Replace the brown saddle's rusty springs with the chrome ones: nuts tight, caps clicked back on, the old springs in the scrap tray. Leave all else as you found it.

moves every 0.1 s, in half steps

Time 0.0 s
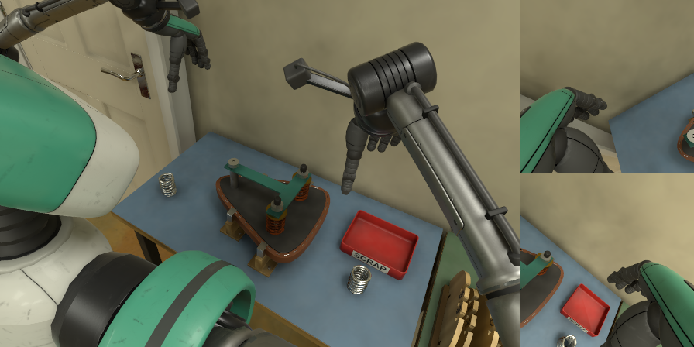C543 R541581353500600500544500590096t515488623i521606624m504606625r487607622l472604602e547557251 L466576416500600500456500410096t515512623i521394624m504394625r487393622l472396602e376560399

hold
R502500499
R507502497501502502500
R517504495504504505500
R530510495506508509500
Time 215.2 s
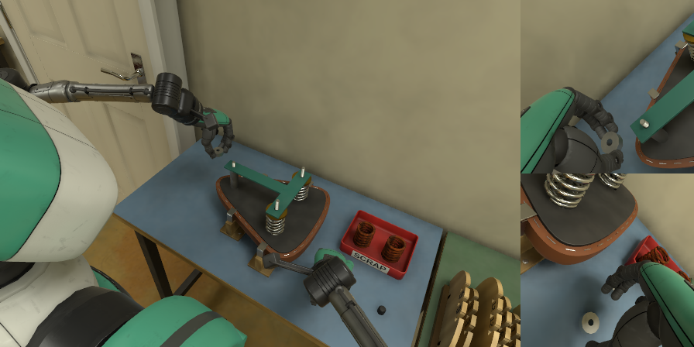C543 R535660345500600500533500594060t515509624i524584625m506584625r490540566l479539560e552592242 L480624413500600500433500425019t516471624i523437625m506436625r490459557l478459551e376583400

L557454471500510500500
L541482479500506500500r500499499
L525504488499504498500
L511510496
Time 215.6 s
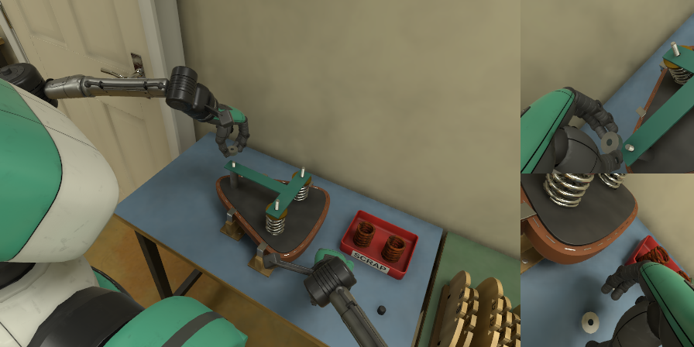C543 R535660345500600500533500594060t515509624i524584625m506584625r490540566l479539560e552592242 L488621409500600500430500429019t515471624i523438625m506436625r490458556l478458551e385581401

hold
L500500500
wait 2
L499504498
L500508496503500501500
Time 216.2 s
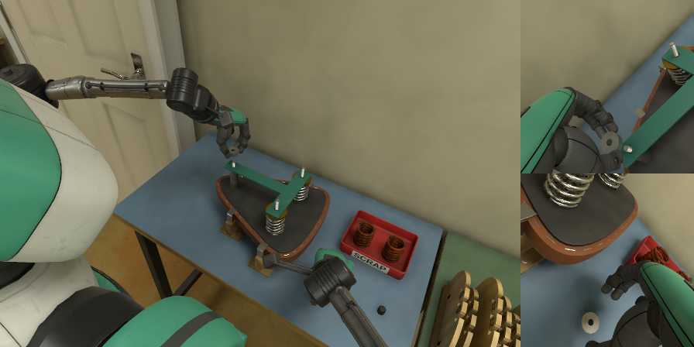C543 R535660345500600500533500594060t515509624i524584625m506584625r490540566l479539560e552592242 L488621409500600500430500429019t515471624i523438625m506436625r490458556l478458551e385581401

L500510494
L501508491502500499500
L500510494502500499500
L501510497
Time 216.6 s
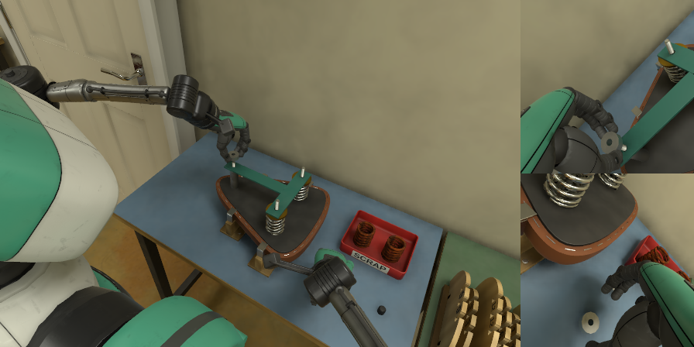C543 R535660345500600500533500594060t515509624i524584625m506584625r490540566l479539560e552592242 L488623407500600501430501429019t515471624i523438625m506436625r490458556l478458551e386582401

L500510500
L500508500
hold
L500504500
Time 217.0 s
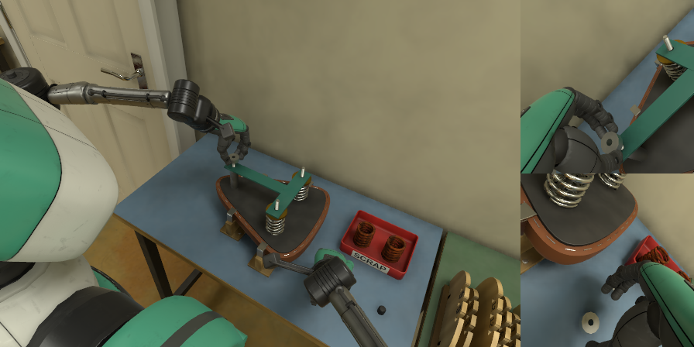C543 R535660345500600500533500594060t515509624i524584625m506584625r490540566l479539560e552592242 L488625407500600502430501429019t515471624i523438625m506436625r490458556l478458551e386583401

L500504500
L499506498
L499504498
L498506501
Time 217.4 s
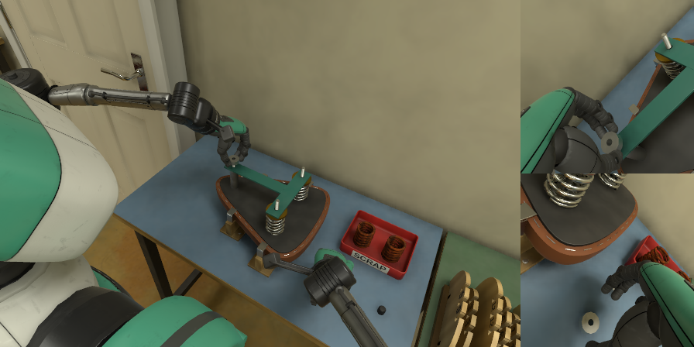C543 R535660345500600500533500594060t515509624i524584625m506584625r490540566l479539560e552592242 L488627407500600502430501429019t515471624i523438625m506436625r490458556l478458551e386583401

L498508501
hold
hold
Lt500485496m500509497r500499499
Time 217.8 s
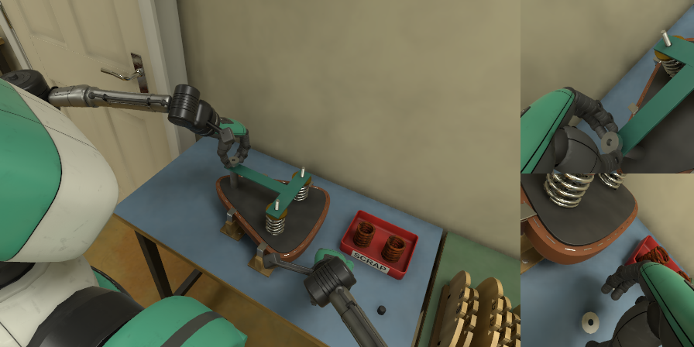C543 R535660345500600500533500594060t515509624i524584625m506584625r490540566l479539560e552592242 L488628407500600502430501429019t515471624i523437625m506436625r490458556l478458551e385584401

L498496501498500501500t500493498i500504499m500504498r500499500
L497494503496500501500t500501500i500499500m499500500r500501500
L497496520m500499500r500501500
L498500537t500501500i499498500m500498500
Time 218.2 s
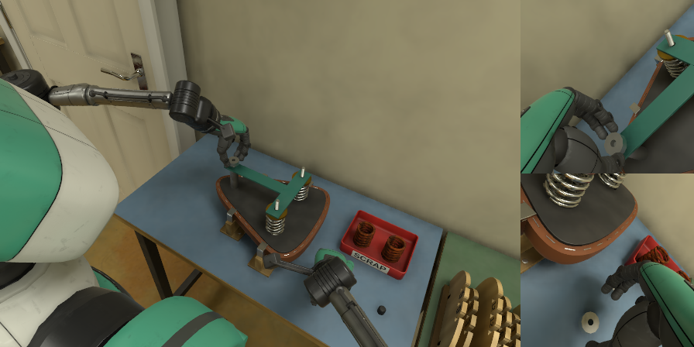C543 R535660345500600500533500594060t515509624i524584625m506584625r490540566l479539560e552592242 L488627409499600500430500429026t516477625i524436625m506436626r490458556l478458551e385584401

L511502545t499500499i500498500m500497500
L529502540t499498499i500496500m500496500e524496501
L541500523t501502499i500491500m500491500r500501504l500501501
L546500501l501502505
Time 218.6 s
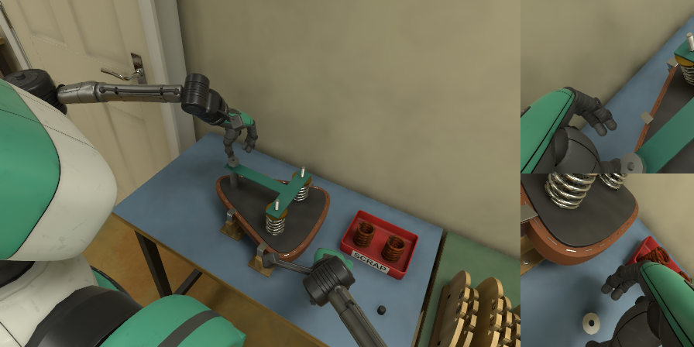C543 R535660345500600500533500594060t515509624i524584625m506584625r490540566l479539560e552592242 L492628416499600500430499429033t511480624i523432625m506431626r490459557l478459551e389584401

L537500479t505502500i500494500r500501507l500501504
L522500463l500501503
L498500458t508505501r500500504l500500502
L478502461t507509502r500500502
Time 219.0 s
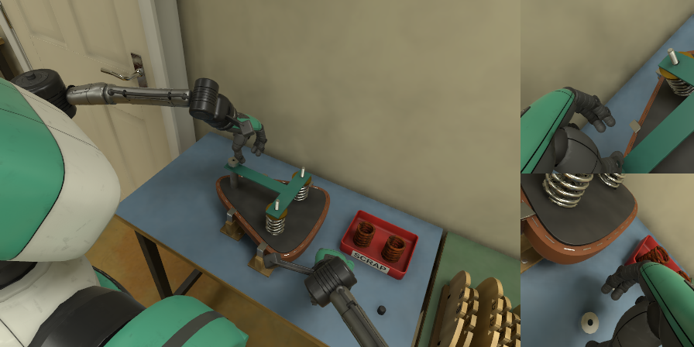C543 R536660345500600500533500594060t515509624i524584625m506584625r490540566l479539560e552592242 L496628410500600500430500429033t518474623i523426625m506425626r490460564l478460556e394584401

L463502478t503512502r500500502l500500502
L459502499t499511501r500500502
L468500521t497506500l500500502
L485500534t496502500
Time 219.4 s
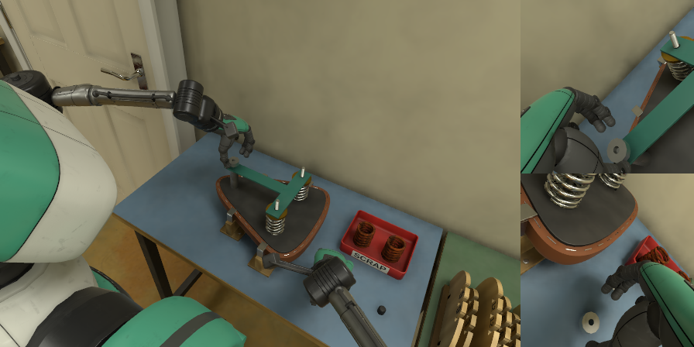C543 R535660345500600500533500594060t515509624i524584625m506584625r490540566l479539560e552592242 L490628410500600500430500428045t519486625i523426625m506425626r490460566l478460558e387584401

L508500536t496497500e500496500
L522500530t497493500l501500501e522494500
L536500516t498490500e532496500
L540500499t502488499
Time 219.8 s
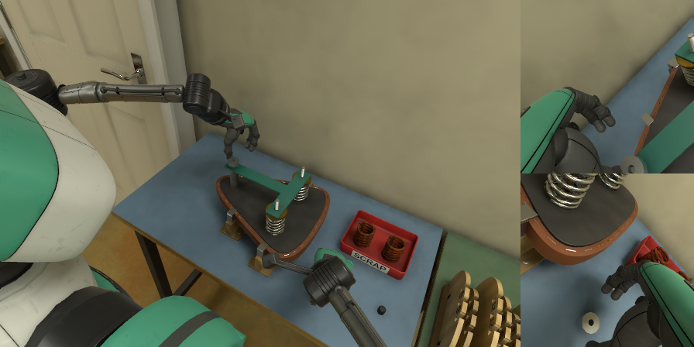C543 R535660345500600500533500594060t515509624i524584625m506584625r490540566l479539560e552592242 L494628417499600500430500429044t508485624i523426625m506425626r490460566l479460559e390584401

L534500476t506489499l500501501
L519500460t508493500
L498500456t508499501
L478500461t506504501
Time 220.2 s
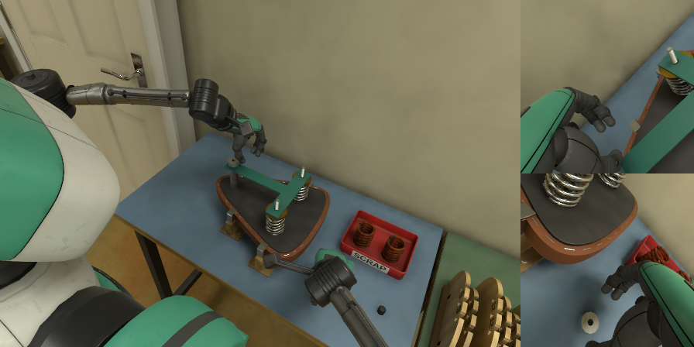C543 R535660345500600500533500594060t515509624i524584625m506584625r490540566l479539560e552592242 L496628410500600500430500429030t517471623i523426625m506425626r490460566l479461560e394584401

L464502480t504508501
L460502501t500510501
L468502521t496511501
L480502536500500500500t492509501
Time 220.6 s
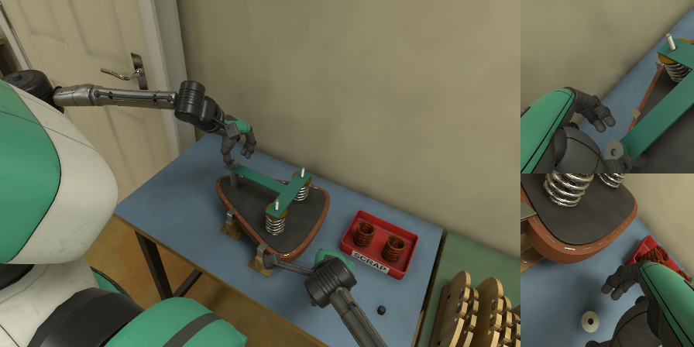C543 R535660344500600500533500594060t515509624i524584625m506584625r490540566l479539560e552592242 L490628411500600500430500429044t523485624i523426625m506425626r490460566l479461560e387584401

L500502543t490503500
L521502537t490496500e520496501
L538502520t493492500e532494500
L540500499t499490500
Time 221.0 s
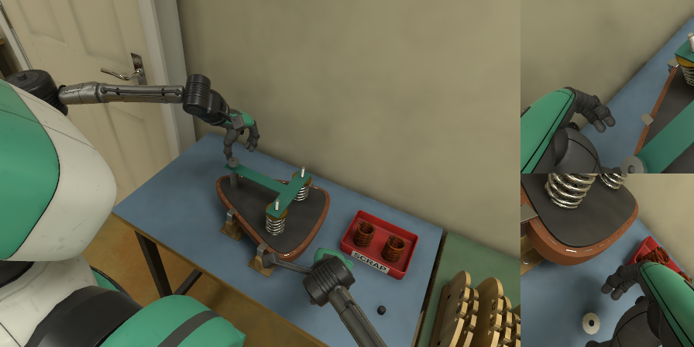C543 R535660345500600500533500594060t515509624i524584625m506584625r490540566l479539560e552592242 L494628417500600500430500429047t507487624i523426625m506425626r490460566l479461560e390584401

L534498476t503490500
L519500460t507492500
L498500456t510497501
L478502461t510504501
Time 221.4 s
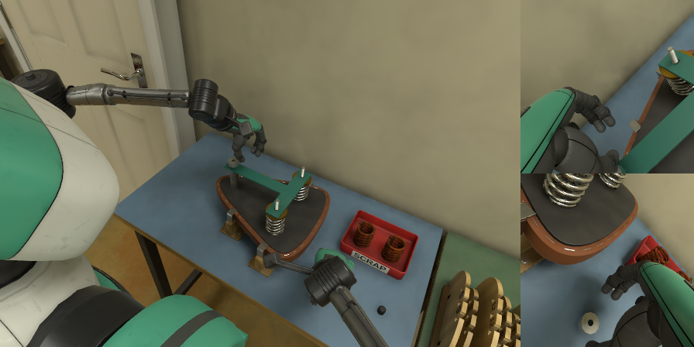C543 R536660345500600500533500594060t515509624i524584625m506584625r490540566l479539560e552592242 L496628411500600500430500429028t514468623i523426625m506425626r490460566l479461560e393584401

L463502478t507510502
L458502497t502514502
L465502520t497515502
L479502538t492512501
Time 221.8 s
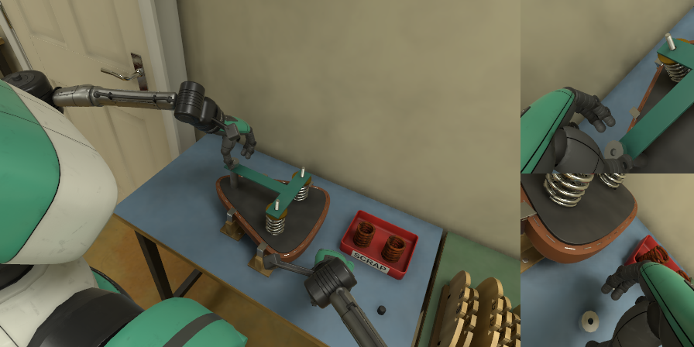C543 R535660344500600500533500594060t515509624i524584625m506584625r490540566l479539560e552592242 L490628411500600500430500429044t523485625i523426625m506425626r490460566l479461560e387584401

L500502543t491506500
L521502537t491498499e520494501
L537502518t494493499
L540500499t498490500
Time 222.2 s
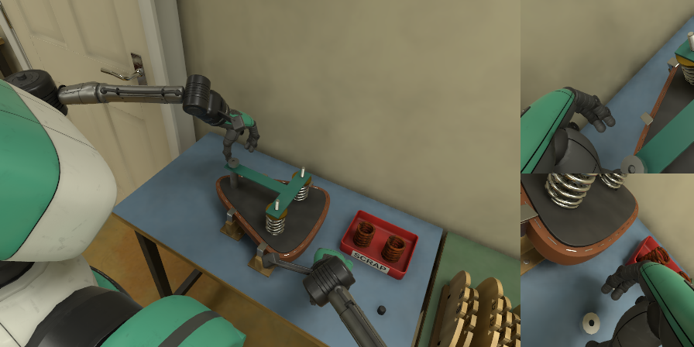C543 R535660345500600500533500594060t515509624i524584625m506584625r490540566l479539560e552592242 L493629417499600500430500429049t507490624i523426625m506425626r490460566l479461560e390584401

L534498476t503489500
L520498462t508490501
L500500455t512495501
L481502458t512503502
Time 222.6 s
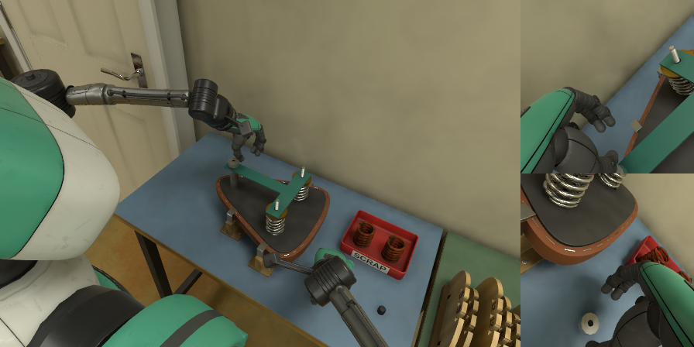C543 R535660345500600500533500594060t515509624i524584625m506584625r490540566l479539560e552592242 L497628412500600500430500429029t510470622i523426625m506425626r490460566l479461560e393584401

L465504475t509510502
L457502493t504515503
L462502496t498516502
L473504491t494513501
